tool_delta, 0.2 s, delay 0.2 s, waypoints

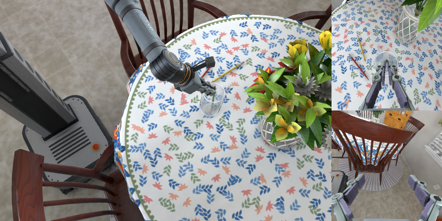R -540 734 -225, 85 48 21, 37 -26 -89, 106. L 123 831 410, 63 77 6, 22 -11 -97, 6. Camera 997, -3 93 38, 100 3 0

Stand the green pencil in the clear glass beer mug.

R500500500500500500500 L500500500500500500516
